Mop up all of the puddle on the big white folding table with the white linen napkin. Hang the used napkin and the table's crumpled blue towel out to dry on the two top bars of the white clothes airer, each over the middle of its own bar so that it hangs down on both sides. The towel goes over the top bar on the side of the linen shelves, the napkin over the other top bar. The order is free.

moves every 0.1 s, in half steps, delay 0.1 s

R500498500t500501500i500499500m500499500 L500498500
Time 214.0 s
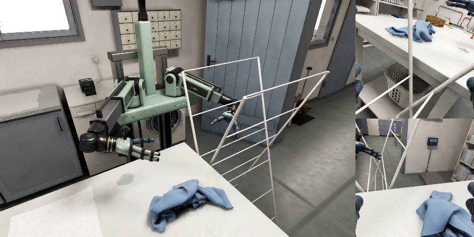C529 R474628411595526519524484404126t500425646i512574647m488574647e417612424 L566660496455522413411476540126t500575645i512426647m488426647e571638560

R509502499499504502500t500512500i500488500m500488500 L503506510
R522506498499510504500 L509516527503498497500
R544512495500520506500t500511499i500489499m500489499 L517532551507496494500
R564518494500530511500t500507499i500490499m500490499 L525544575509494493500
R582524492500538513500t500506500i500489500m500489500 L531552596512494492500
R593528490501542515500t500506500i500488500m500488500 L534554611514494490500
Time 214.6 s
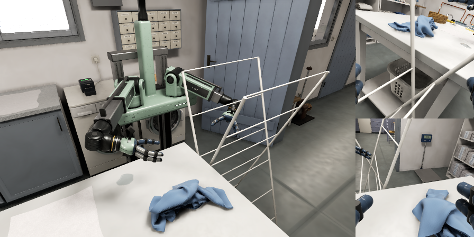C529 R480630410595529511516484403102t500439645i512559647m488559647e422612428 L568664503458525413410477537126t500575645i512426647m488426647e572640565

R598530489501544515500t500506500i500488500m500488500 L535554619515494488500
R600530488503546516500t500507500i500488500m500488500 L536550622517494489500
R600530488503546516500t500508500i500495500m500495500 L538552623519494490500
R600530488505546517500t500509500i500495500m500495500 L541554620521494491500
R600530488505546517500t500509500i500496500m500496500 L544560617520494492500
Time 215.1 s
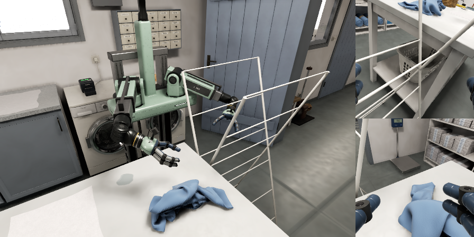C529 R499637407591539484489486402076t500449646i512542647m488542647e440612442 L575675526464536414407480531126t500575645i512426647m488426647e574643582

R600530488505546515500t500509500 L547564611520494492500
R600530488505546515500t500501500i500496500m500496500 L547568603519496494500
R600530488508546514500t500511499i500489499m500489499 L548568596520496497500
R598528487508546514500t500504500i500497500m500497500 L542562582518496498500
R594526488508544512500t500513498i500493499m500493499 L533550566513496499500
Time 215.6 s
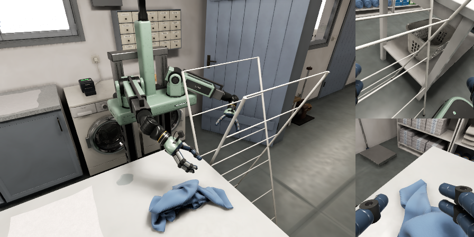C529 R519644404577550459460487409060t500459646i512536646m488536646e462613452 L584688548469549418405481525126t500575645i512426647m488426647e580648598

R583520490507538509500t500498500i500505500m500505500 L521534542510498497500
R565516492506530507500t500496500
R543510492503520503500 L504506508
R523506496
hold
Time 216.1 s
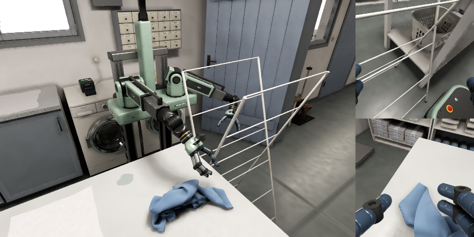C529 R534648402561556445440488421058t500462645i512537646m488537646e483613456 L589696557471554421404481522126t500575645i512426647m488426647e584652603

hold
hold
hold
hold
hold
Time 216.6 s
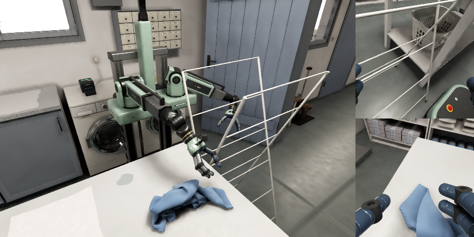C529 R535648401560556444438488422060t500461645i512538646m488538646e485613457 L589696557471554421404481522126t500575645i512426647m488426647e584652603

L499496497
R496498499
hold
L500498500
hold
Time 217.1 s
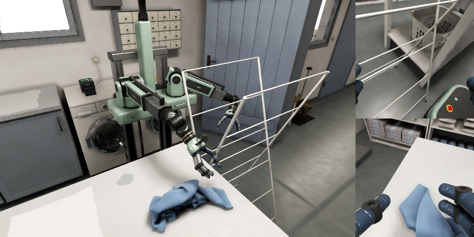C529 R535648401560556444438488422060t500461645i512538646m488538646e484613456 L589695557471554421404481522126t500575645i512426647m488426647e584652603

hold
R512512490
R523528479
R536552466501500503500
R540570461
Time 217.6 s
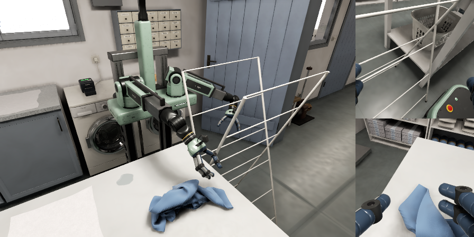C529 R536650400560556444438488422060t500461645i512538646m488538646e486614455 L589695557471554421404481522126t500575645i512426647m488426647e584652603

R533578467
R523580479
R510572489
R503560497
R500540500
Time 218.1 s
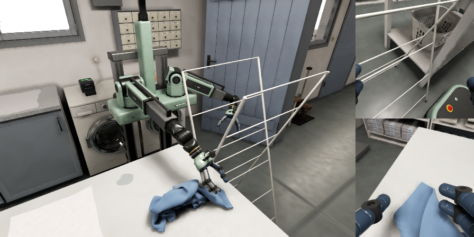C529 R543665395560557444439488422060t500461645i512538646m488538646e492626449 L589695557471554421404481522126t500575645i512426647m488426647e584652603

hold
hold
hold
hold
R498500499
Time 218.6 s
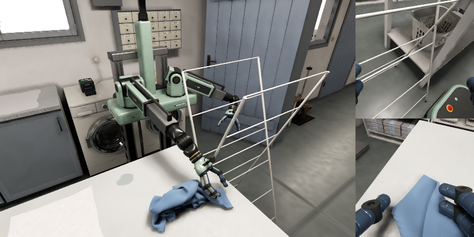C529 R543670395560557444438488422060t500461645i512538646m488538646e492631449 L589695557471554421404481522126t500575645i512426647m488426647e584652603

R498504499
R498508499
R500512500
R500514500
R500514500
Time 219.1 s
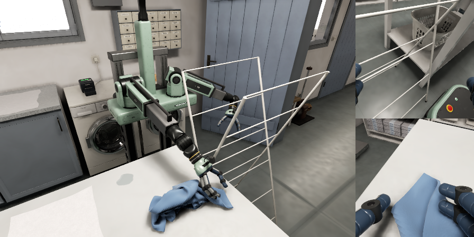C529 R543671395560557444438488422060t500461645i512538646m488538646e492632449 L589695557471554421404481522126t500575645i512426647m488426647e584652603

R501514498
R499514497
R498514499
R498514499
R500514500
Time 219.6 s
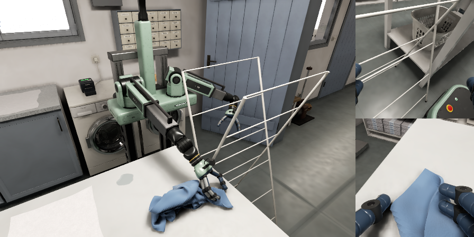C529 R543674395560557444438488422060t500461645i512538646m488538646e492634449 L589695557471554421404481522126t500575645i512426647m488426647e584652603

R500516500
R500516500
R498498499m500501501
hold
hold
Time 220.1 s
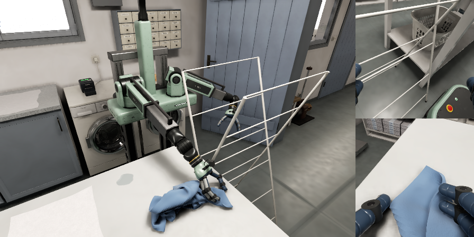C529 R543675395559557443439487422060t500461645i512538646m488538646e492636449 L589695557471554421404481522126t500575645i512426647m488426647e584652603

hold
hold
hold
Rt500505500i500495500m500495500
R500500500
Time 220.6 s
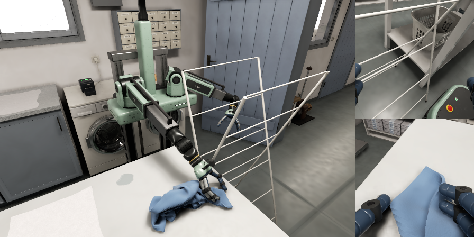C529 R543675395560557444439487422060t500461645i512538646m488538647e492635449 L589695557471554421404481522126t500575645i512426647m488426647e584652603

Rm500495500
Rt500505500i500495500m500495500
Rt500505500i500495500m500495500
Rm500495500
Rt500505500i500496500m500495500
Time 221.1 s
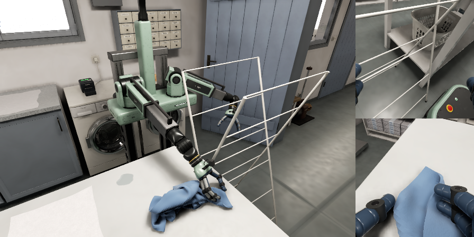C529 R542675395559557444438487422048t500467645i512531646m488535647e492635449 L589695557471554421404481522126t500575645i512426647m488426647e584652603

Rt500505500i500496500m500495500
Ri500496500m500495499
Rt500505500i500496500m500494499
Rt500505500i500496500
Ri500496500m500495500
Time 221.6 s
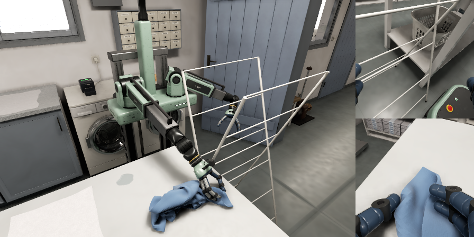C529 R542675395559557444438487422037t500474645i512525646m488531646e492635449 L589695557471554421404481522126t500575645i512426647m488426647e584652603

Rt500504500i500496500
Rt500504500i500496500m500495500
Rt500504500i500496500
Rt500504500i500496500m500499500
Rt500504500i500502500m500501500
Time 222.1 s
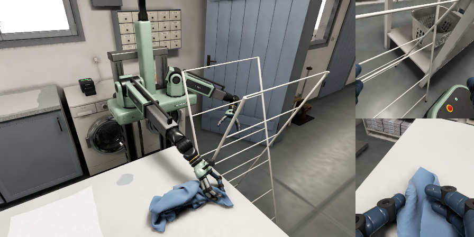C529 R542675395559557444438487422026t500480645i512520646m488528647e492635449 L589695557471554421404481522126t500575645i512426647m488426647e584652603

Rt500504500
Rt500504500
Rt500504500
Rt500504500
Rt500504500
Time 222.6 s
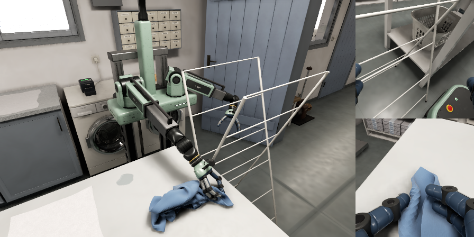C529 R543675395560557444438487422022t500486645i512521646m488529646e492635449 L589695557471554421404481522126t500575645i512426647m488426647e584652603

Rt500504500
Rt500504500
Rt500504500
Rt500504500
Rt500504500
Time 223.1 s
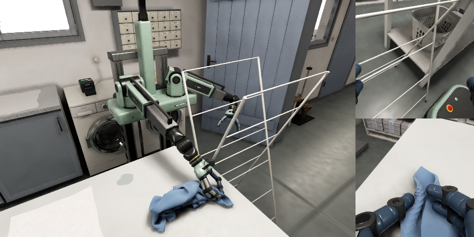C529 R543675395560557444438487422016t500492645i512522646m488529646e492635449 L589695557471554421404481522126t500575645i512426647m488426647e584652603

Rt500505500
Rt500505500
Rt500506497i500494499m500494499
Rt500515491i500486496m500485497
Rt500521485i500480493m500478494
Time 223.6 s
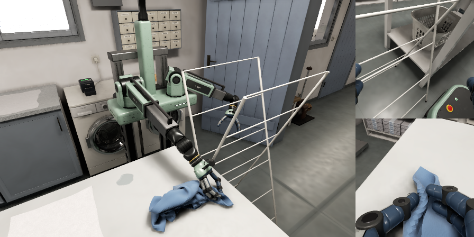C529 R543675395560557444438487422009t500498645i512521646m488529646e492635449 L589695557471554421404481522126t500575645i512426647m488426647e584652603

Ri500482493
Rt500517489
hold
hold
R500498500 L500496500
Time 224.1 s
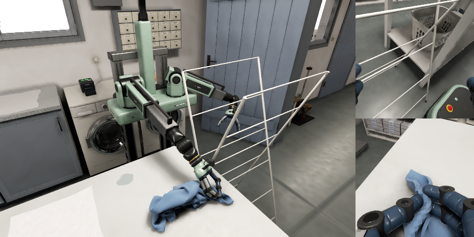C529 R542675394560557444438487422000t500503642i512518645m488520645e492635449 L589695557471554421404481522126t500575645i512426647m488426647e584652603

R500488500e501488498 L500484500e500486500
R500468500e500470500 L500466500e500468500
R500450500e500452500 L500446500e500450500
R500444500m500487496e500446500 L498442499e500444500
R500444500e500448500 L498444499e498446499
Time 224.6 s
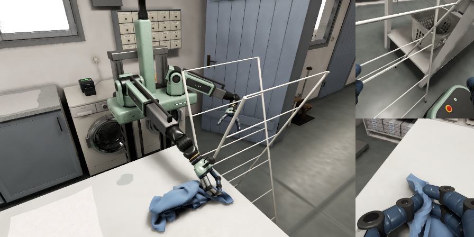C529 R543671395560557444438488422000t500503642i512518645m488520645e492631449 L589691557471554421404481522126t500575645i512426647m488426647e584648603

R501450498e501452498 L498452499e500452500
R501464498i500482494e501464498 L500466500e502464501
hold
L500492500
Rt500518488i500482493m500487495
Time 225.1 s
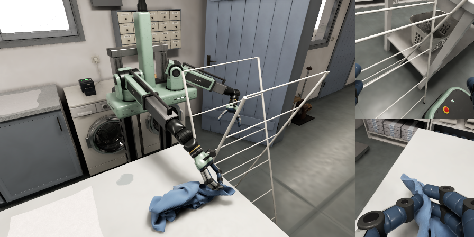C529 R543662394560557444438488422000t500503642i512518645m488519645e492622449 L589683557471554421404481522126t500575645i512426647m488426647e584639603

hold
hold
hold
R497470501501500496500
R497440501502502494500
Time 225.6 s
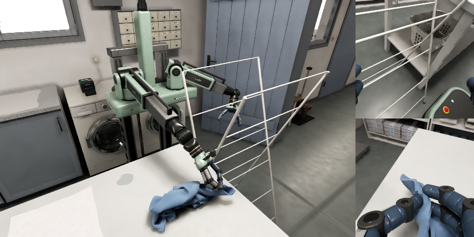C529 R543662394560557444438488422000t500503642i512517646m488519645e492622449 L589682557471554421404481522126t500575645i512426647m488426647e584639603

R498404499503504492500
R498384499503506492500
R501368498505506491500
R500358500503506491500
R501354498503508491500
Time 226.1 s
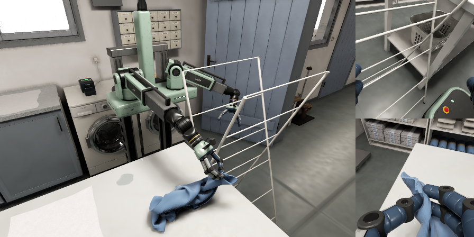C529 R543645395561556443436492424000t500503642i512517646m488519645e491609450 L589682557471554421404481522126t500575645i512426647m488426647e584639603

R501352498503508491500
R503352499502506490500
R503352499502506490500
R503352499499504491500
R503352499499504491500
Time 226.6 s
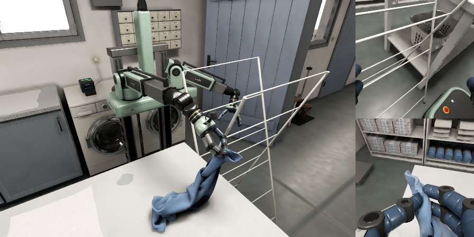C529 R543616394562553442432498427000t500503642i512517646m488519645e491586450 L589682557471554421404481522126t500575645i512426647m488426647e584639603

R503352499496504492500
R503352499496504492500
R504352500496504494500
R504352500494502493500
R504352500494502493500
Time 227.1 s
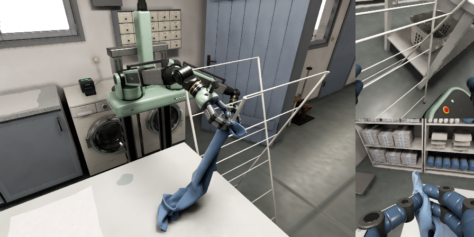C529 R544587394562549439430500429000t500503642i512517646m488519645e492563451 L589682557471554421404481522126t500575645i512426647m488426647e584639603

R505352498492502493500
R505352498492504493500
R505350498492504493500
R507352498493504491500
R507352498491504490500
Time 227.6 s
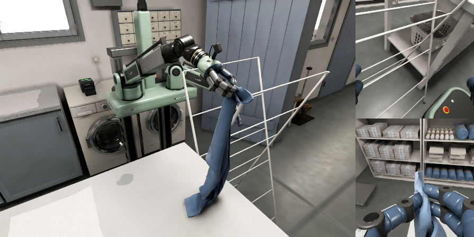C529 R545557394563543436429500430000t500503642i512517646m488519645e493541451 L589682557471554421404481522126t500575645i512426647m488426647e584639603

R507358498490504492500
R505368498490504492500
R505390498
R503416497496502494500
R503448499497502497500
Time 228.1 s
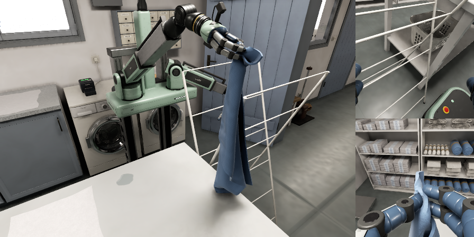C529 R547530393564536432427500432000t500503642i512517646m488519645e495521452 L589682557471554421404481522126t500575645i512426647m488426647e584639603

hold
hold
R498496499
hold
hold
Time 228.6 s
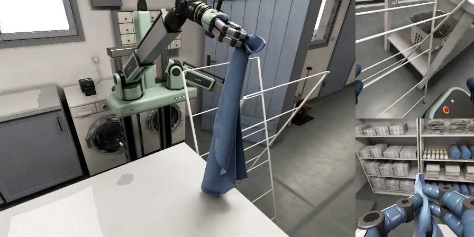C529 R547523393563534431426500433000t500503642i512517646m488519645e496516452 L589682557471554421404481522126t500575645i512426647m488426647e584639603

hold
hold
hold
hold
hold
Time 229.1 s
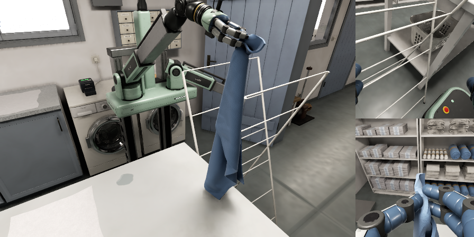C529 R547523393563534431426500433000t500503642i512517646m488519645e496516452 L589682557471554421404481522126t500575645i512426647m488426647e584639603

hold
hold
hold
hold
hold
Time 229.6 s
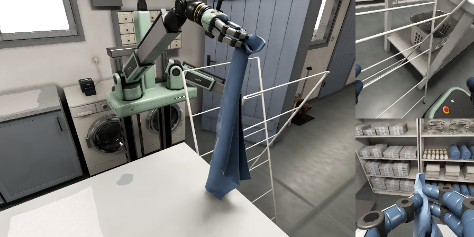C529 R547523393563534431426500433000t500503642i512517646m488519645e496516452 L589682557471554421404481522126t500575645i512426647m488426647e584639603

hold
hold
hold
hold
hold
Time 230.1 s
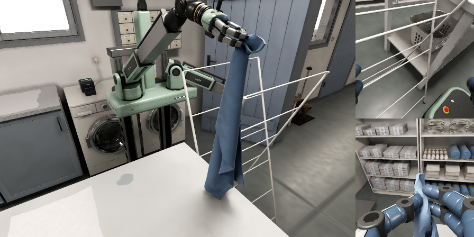C529 R547523393563534431426500433000t500503642i512517646m488519645e496516452 L589682557471554421404481522126t500575645i512426647m488426647e584639603

hold
hold
hold
hold
hold
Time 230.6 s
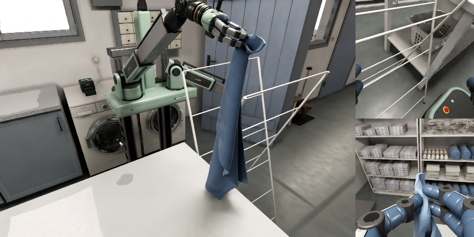C529 R547523393563534431426500433000t500503642i512517646m488519645e496516452 L589682557471554421404481522126t500575645i512426647m488426647e584639603

hold
hold
hold
hold
hold
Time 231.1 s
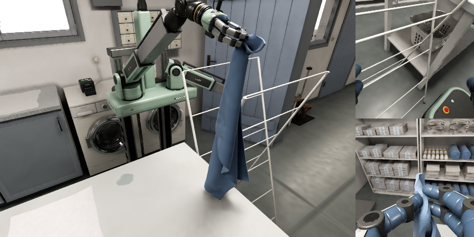C529 R547523393563534431426500433000t500503642i512517646m488519645e496516452 L589682557471554421404481522126t500575645i512426647m488426647e584639603

hold
hold
hold
hold
hold
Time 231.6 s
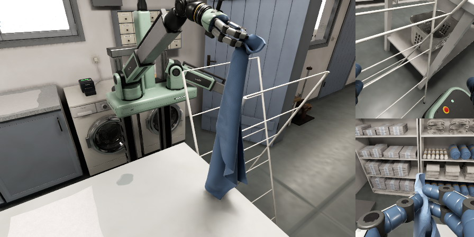C529 R547523393563534431426500433000t500503642i512517646m488519645e496516452 L589682557471554421404481522126t500575645i512426647m488426647e584639603

hold
hold
hold
hold
hold
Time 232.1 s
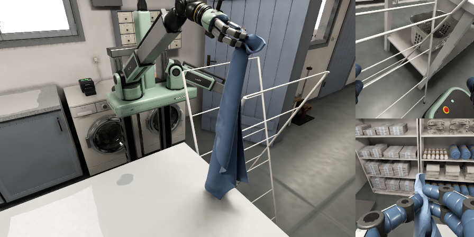C529 R547523393563534431426500433000t500503642i512517646m488519645e496516452 L589682557471554421404481522126t500575645i512426647m488426647e584639603

hold
hold
hold
hold
hold
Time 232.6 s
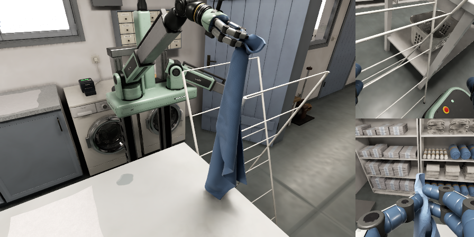C529 R547523393563534431426500433000t500503642i512517646m488519645e496516452 L589682557471554421404481522126t500575645i512426647m488426647e584639603

hold
hold
hold
hold
hold
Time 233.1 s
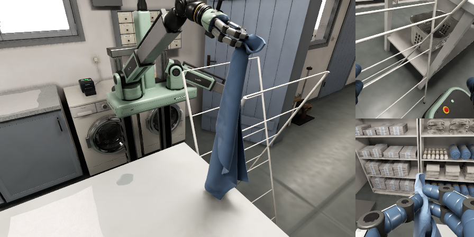C529 R547523393563534431426500433000t500503642i512517646m488519645e496516452 L589682557471554421404481522126t500575645i512426647m488426647e584639603

hold
hold
hold
hold
hold
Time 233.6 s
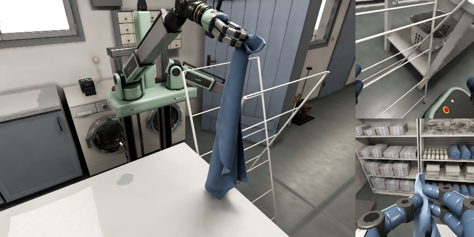C529 R547523393563534431426500433000t500503642i512517646m488519645e496516452 L589682557471554421404481522126t500575645i512426647m488426647e584639603

hold
hold
hold
hold
hold
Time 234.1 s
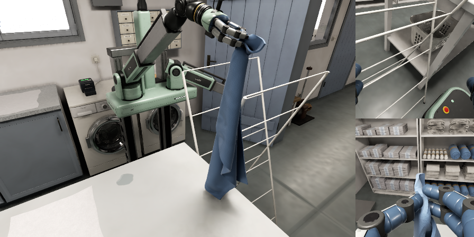C529 R547523393563534431426500433000t500503642i512517646m488519645e496516452 L589682557471554421404481522126t500575645i512426647m488426647e584639603

R517502506499498497500
R537506516497496497500
R567512531495492496500
R590516544492488493500
R607520556490484492500
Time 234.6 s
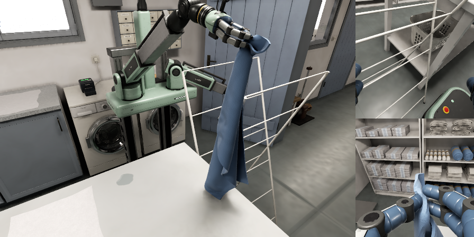C529 R552524395565532431427500431000t500503642i512517646m488519645e499518454 L589682557471554421404481522126t500575645i512426647m488426647e584639603

R618518567491482490500
R622514573491482490500
R620512578492482488500
R616508583490482488500
R612506590490480486500
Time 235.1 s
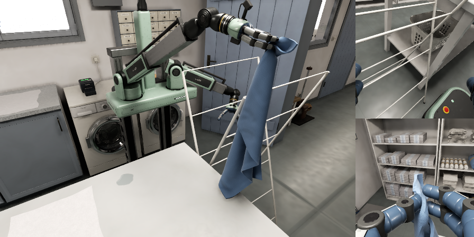C529 R575528408574524437436500424000t500503642i512517646m488519645e514525462 L589682557471554421404481522126t500575645i512426647m488426647e584638603

R607506597490480488500
R602504604492478488500m500487496
R597504608495478492500
R593504611498478495500
R585506617501480498500
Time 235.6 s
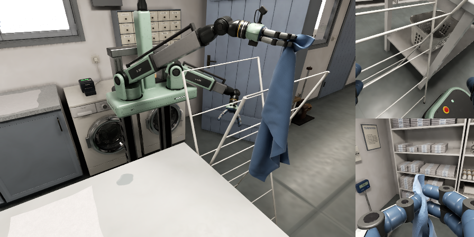C529 R595529426583515446445500416000t500503642i512517646m488519645e528531473 L589682557471554421404481522126t500575645i512426647m488426647e584638603

R579504621500480500500
R571504624500480500500
R568502627500480500500
R567500629500480500500
R561498629501480503500
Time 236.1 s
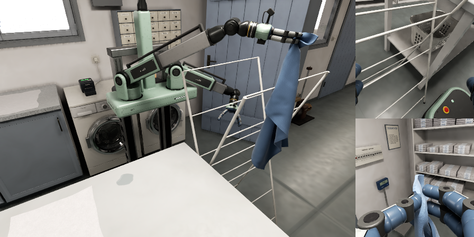C529 R614530453590513459459500409000t500503642i512517646m488519645e539533488 L589682557471554421404481522126t500575645i512426647m488426647e584639603

R536498628505480510500
R505498625507480522500
R478498613511484534500
R461502601513486541500
R451508593513490545500
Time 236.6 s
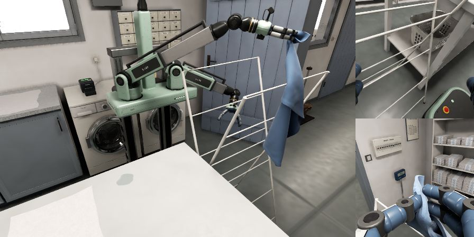C529 R620531478593523472471500404000t500503642i512517646m488519645e543528504 L589682557471554421404481522126t500575645i512426647m488426647e584639603

R444514594513490545500i500482493
R433524601511490540500
R425534606508488531500
R418546606504488523500
R415558603505488517500
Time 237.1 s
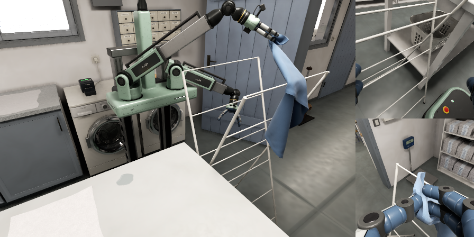C529 R609536499584550481478500402000t500503642i512517645m488519645e537518516 L589682557471554421404481522126t500575645i512426647m488426647e584639603

R416572590503488514500
R422586574503490510500
R445600527502496507500
R472606477500502504500 L499498497
R500600430501510503500
